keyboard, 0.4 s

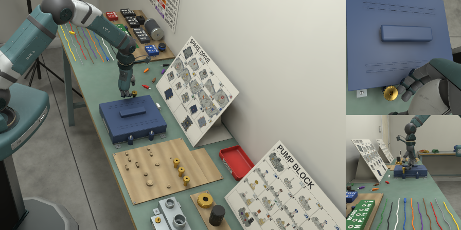R -56 1025 1283, 24 80 55, -31 60 -73, 31, tips 15 25 125, 24 72 125, 7 69 125. Base. Camera 1109, 8 67 74, 99 -12 0

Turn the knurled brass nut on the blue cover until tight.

> d1 w3 e8 x4 index 0 -2 0
